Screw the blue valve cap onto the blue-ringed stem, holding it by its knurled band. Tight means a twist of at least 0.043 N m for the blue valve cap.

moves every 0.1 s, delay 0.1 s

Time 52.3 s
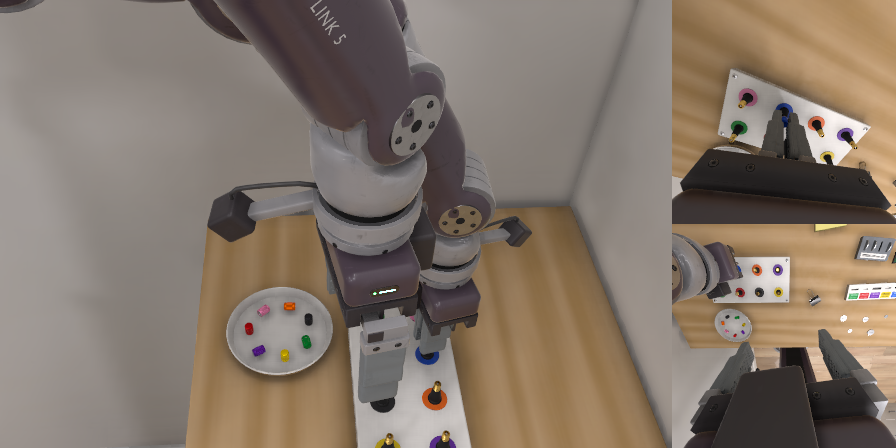C545 R502617332500600500523500403094e469505305 L523669367500600500529500404009e482554364

L499500500500461500500
L500498500500450499500
L500498499500446499500
L499499499500445500500
L499499500500445500500
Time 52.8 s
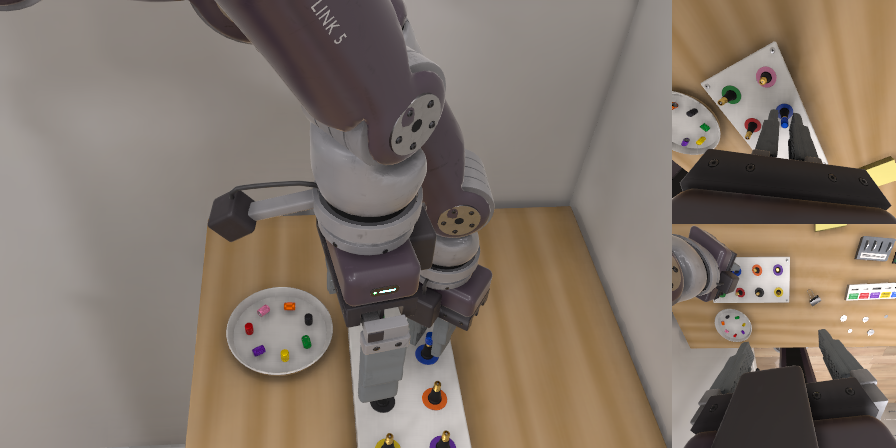C545 R502617333500600500523500403094e469505305 L523669367500600500589500455018e482554364

L499499500500444500500
L499499500500445500500
L499499499500445500500
L499499499500445500500
L499499499500445500500
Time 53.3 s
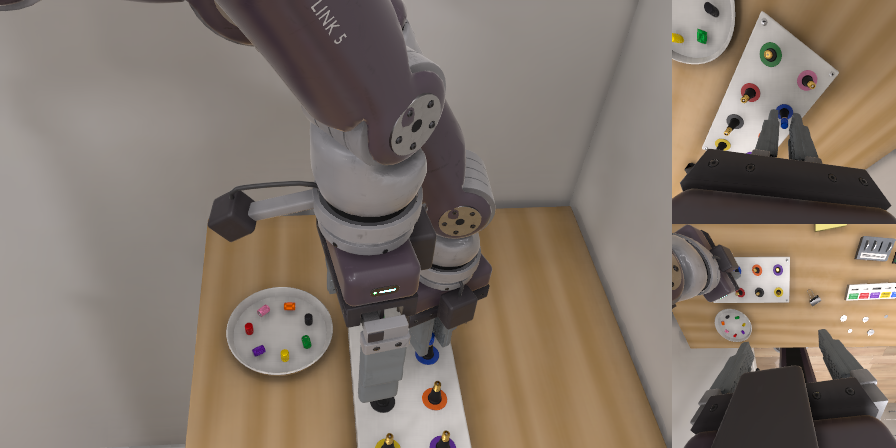C545 R502617333500600500523500403094e469505305 L523669367500600500585500553018e482554364

L499499500500445500500
L499499500500445500500
L499499500499445500500
L499499500499444500500
L499499500500445500500
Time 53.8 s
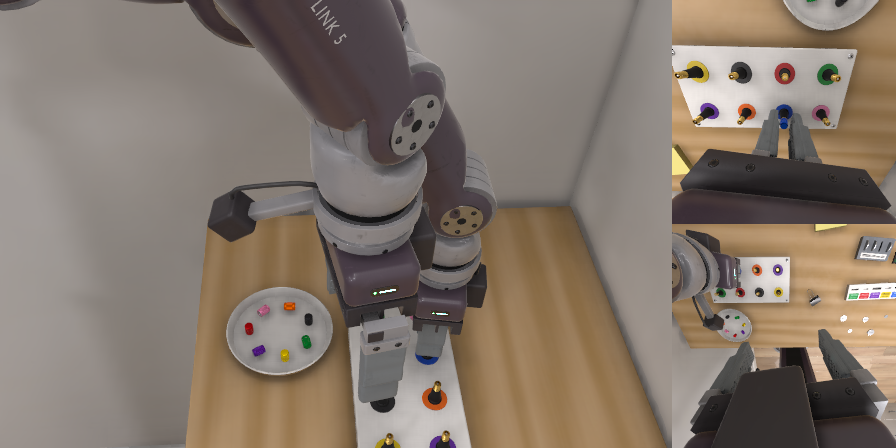C545 R502617333500600500523500403094e469505305 L523669367499600499500501600018e482555364

L499499499500445500500
L499499499500445499500
L499499499500445499500
L499499499500445500500
L500498500500445500500
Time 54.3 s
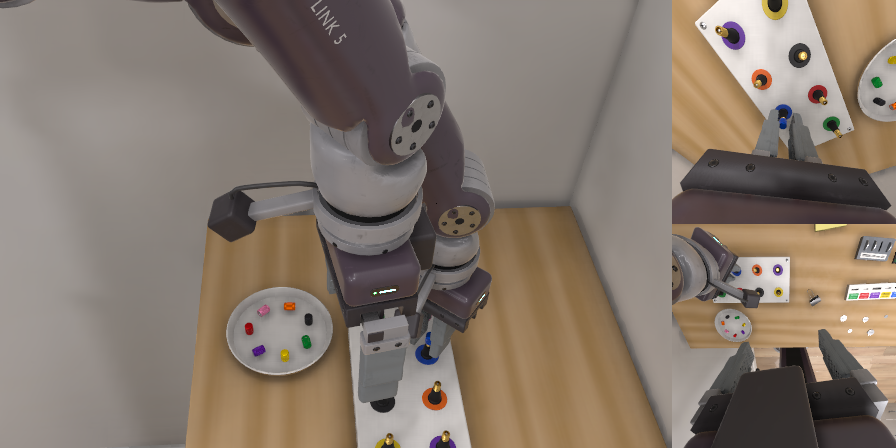C545 R502617333500600500523500403094e469505305 L522669366500600499415500553018e482554364

L500499500500445500500
L499499500500445500500e503499501
L499499499500445499500
L499499499500445499500
L499499499500445500500
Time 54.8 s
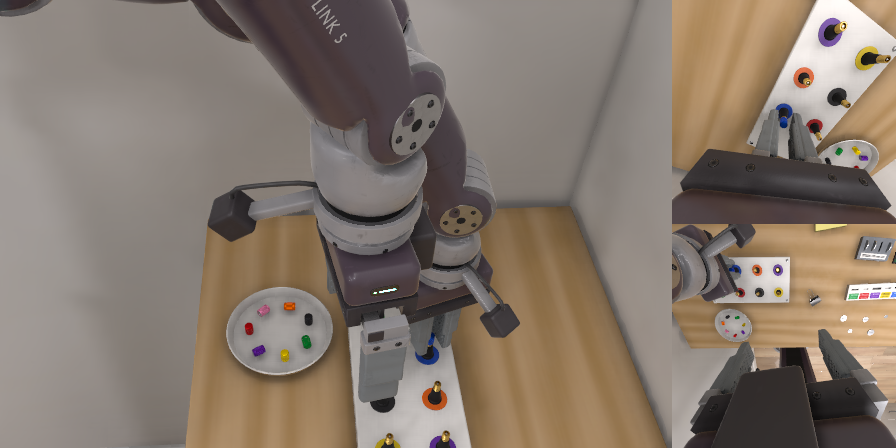C545 R502617333500600500523500403094e469505305 L523669367500600499407500464018e483554365

L499499500500446500500
L499499500500456500500
L499499500500470500482
L499499500500494500500
L498499499500518499500
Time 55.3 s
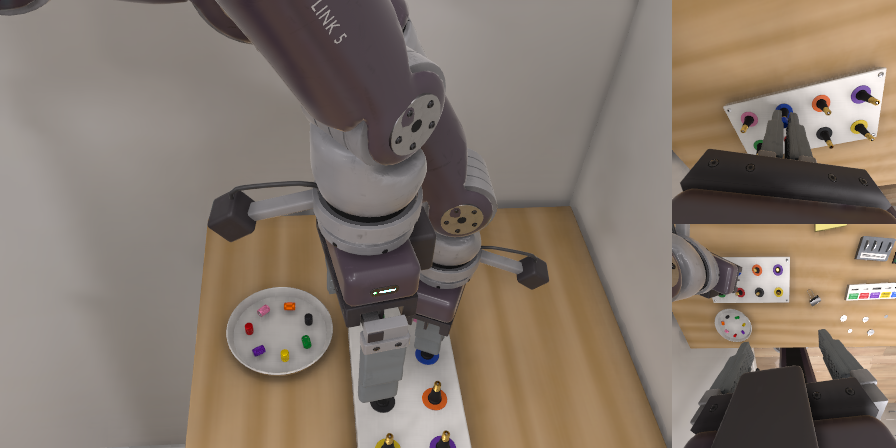C545 R502617333500600500523500403094e469505305 L523669367500600499465499406009e483554365

L498499499500538499500
L498499499500550500500
L498499499501556501500
L498500499500557501500
L498500499500556500500
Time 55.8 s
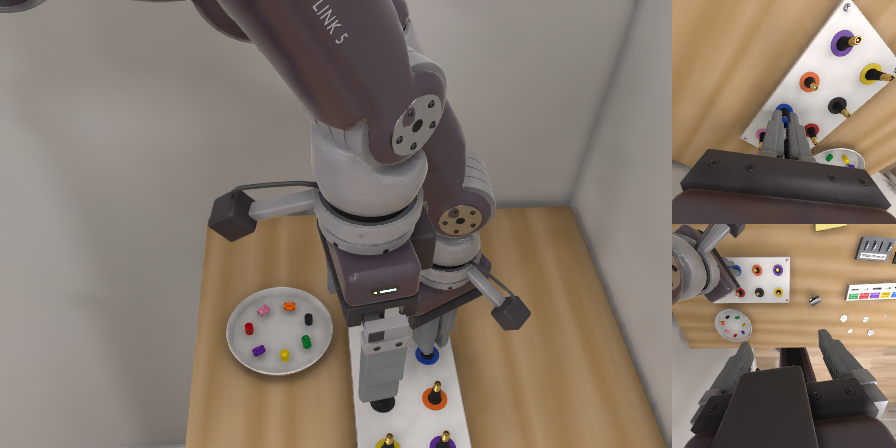C545 R502618333500600500523500403094e469505305 L523669367500600500409500459009e483554364

L498500499500556500500
L498500499500556500500
L498500499500556501500
L498500499500556501500
L498500500500556500500
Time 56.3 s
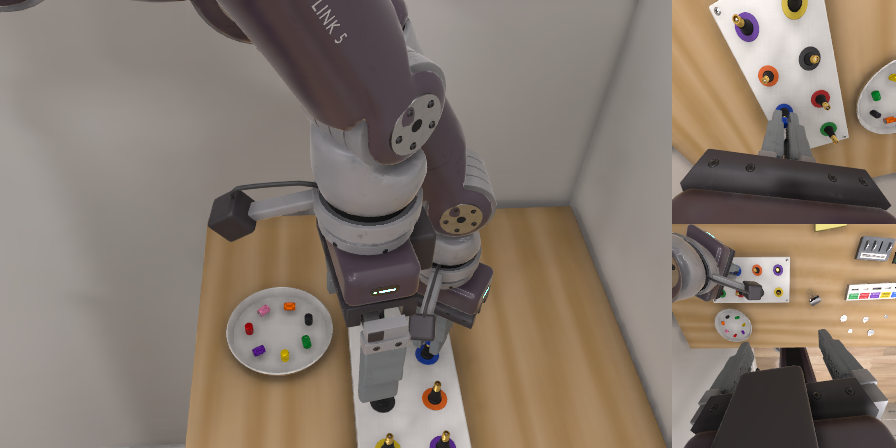C545 R502618333500600500523500403094e469505305 L523669367500600499418500557009e482554365

L498500500500556500500
L498500500501556500500
L498500499501556500500
L498500499500556500500
L498500499500556500500
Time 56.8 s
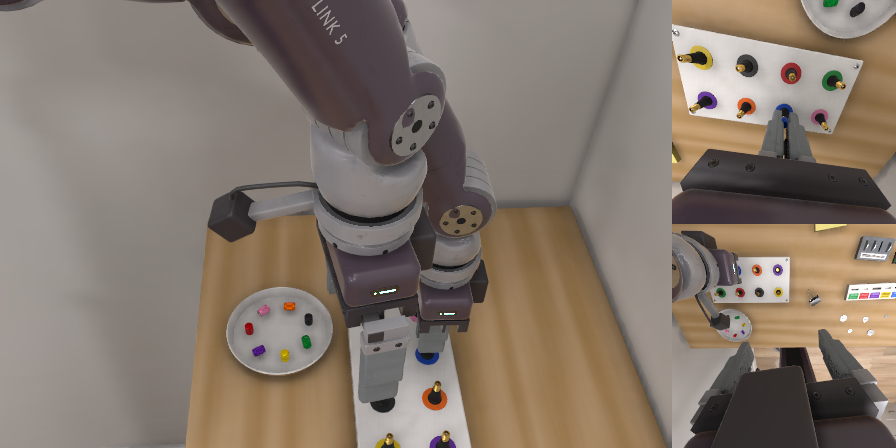C545 R502617333500600500523500403094e469505305 L523669367500600500506501600009e482554364

L498500500500554500500
L498500500501544500500
L498500500501532500500
L498500499500518501500
hold
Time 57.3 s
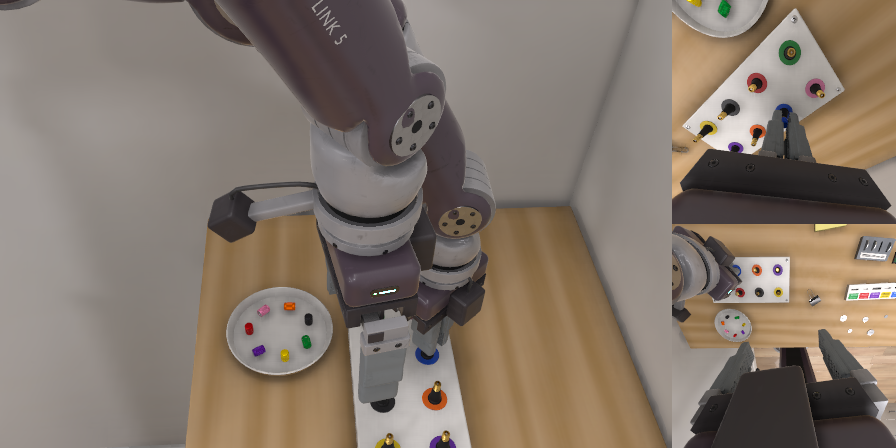C545 R502617332500600500523500403094e469505305 L523669367500600500575500566009e482554364

hold
hold
L498500500500520500500
L498500500500540500500
L498500500500548500500
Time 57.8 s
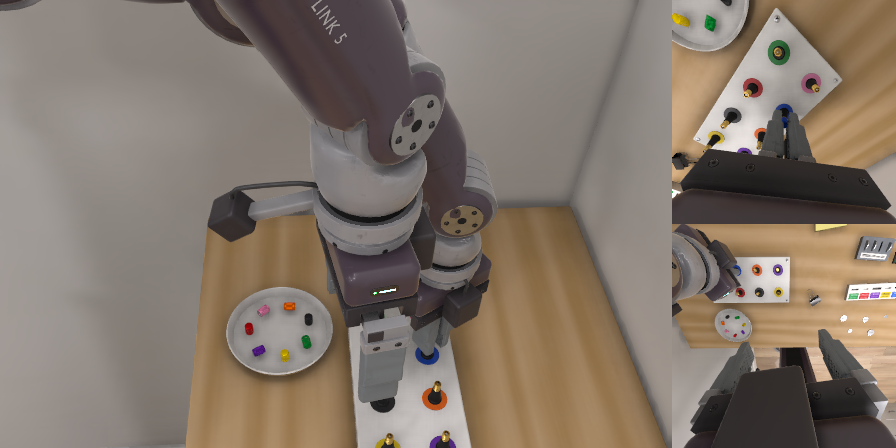C545 R502617333500600500523500403094e469505305 L523669367500600499588500548009e482554364

L498500500500547500500
L498500499500542500500
L498500499500537500500
L498500500500530500500
L498500500500524500500
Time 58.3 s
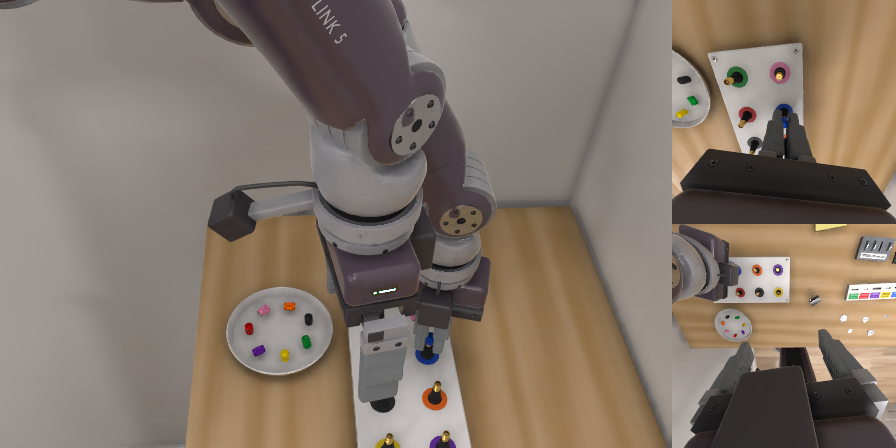C545 R502617333500600500523500403094e469505305 L523669367500600499596500473009e482554364

L498500500500518500500
L498500499500514501500
L498499500500509501500
L498499500500506500500
hold
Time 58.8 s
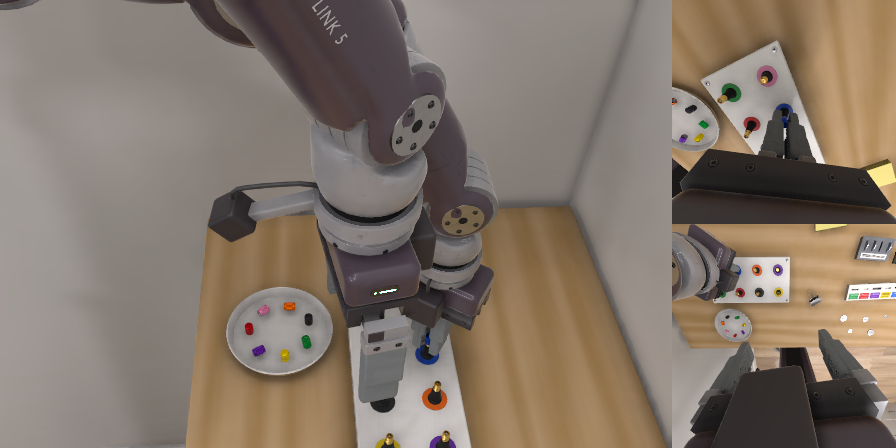C545 R502618333500600500523500403094e469505305 L523669367499600499586500448009e482555365

hold
L498499500500500500521
hold
L500499500
hold
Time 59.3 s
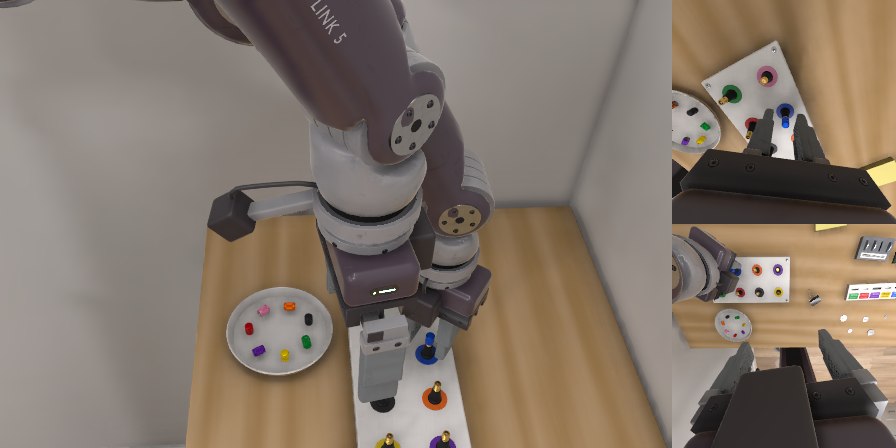C545 R502617333500600500523500403094e469505305 L522669367500600499585500447030e482554365

L500498499501500500514
L499492499
L498485499500500500500
L496475500
L492468500
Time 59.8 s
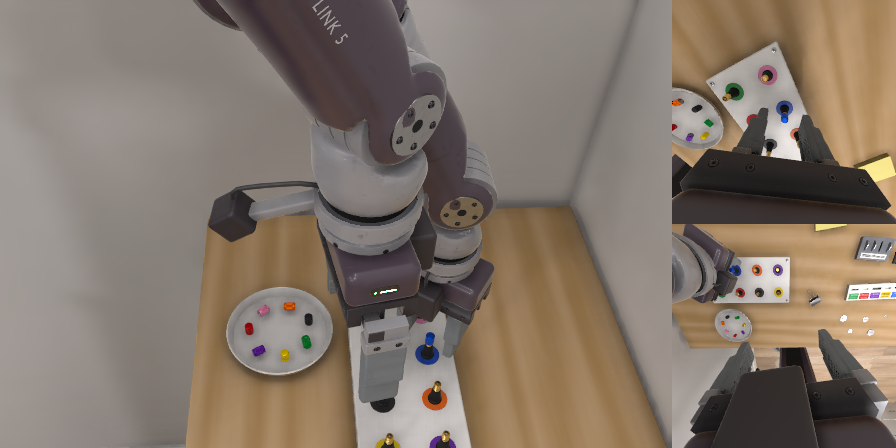C545 R502618333500600500523500403094e469505305 L522665366500600499585500447044e482552364

L486465499
L480467498
L475471498
L473477499
L476484499
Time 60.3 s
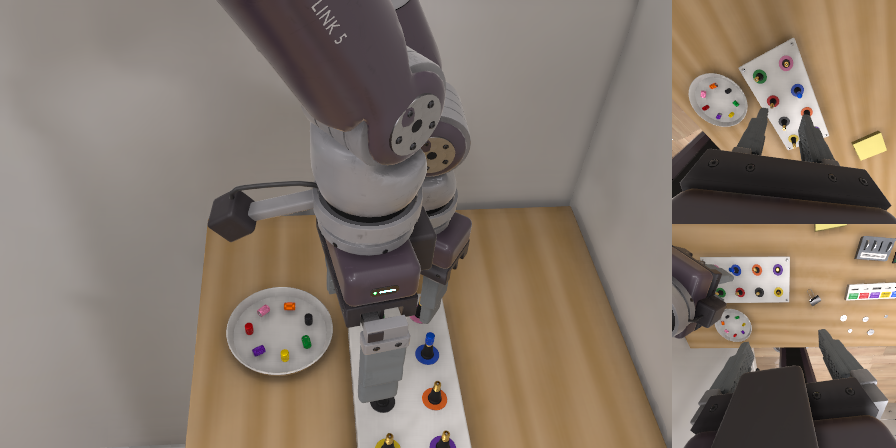C545 R502617332500600500523500403094e469505305 L513649366500600500585499447044e478532364

L482490499
L491495499
hold
hold
hold
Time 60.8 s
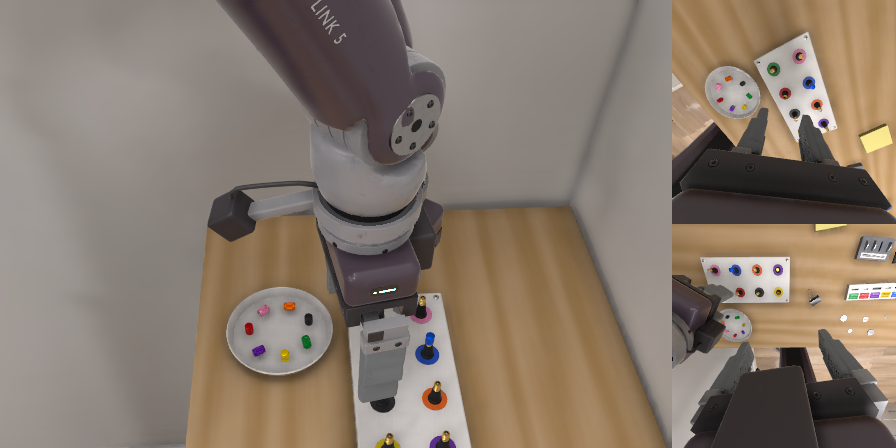C545 R502617333500600500523500403094e469505305 L508646366500600500585500447044e475526364

hold
hold
hold
hold
hold
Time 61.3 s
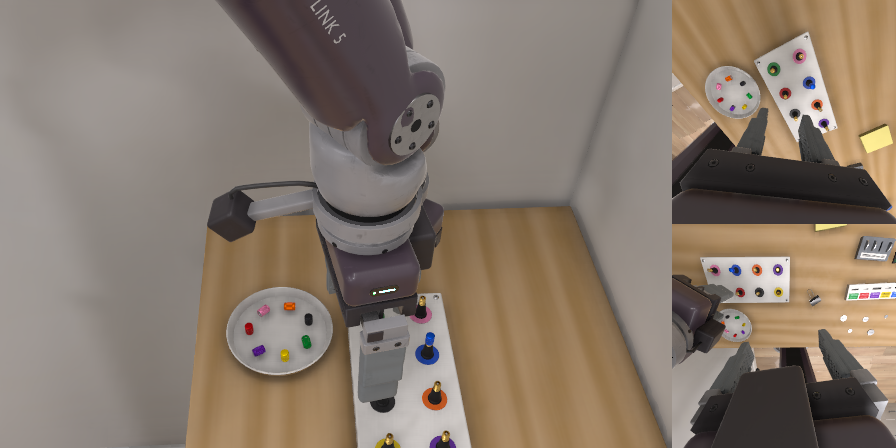C545 R502617333500600500523500403094e469505305 L508646366500600500585500447044e475526364

hold
hold
hold
hold
hold
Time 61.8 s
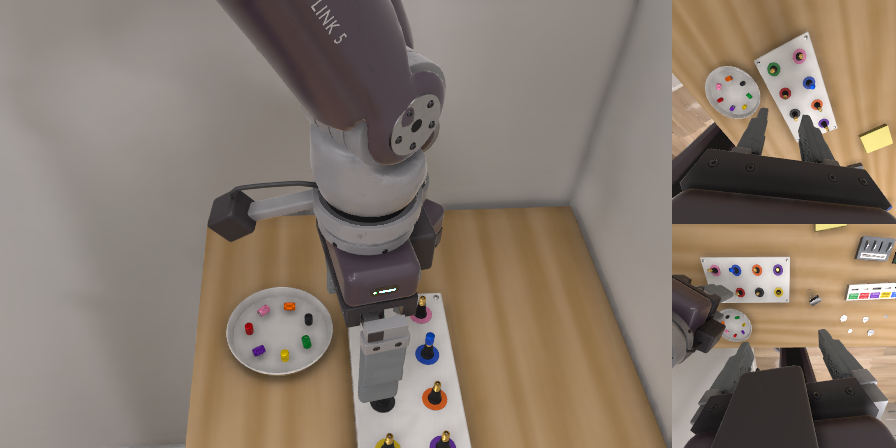C545 R502617333500600500523500403094e469505305 L508646366500600500585500447044e475526364

done
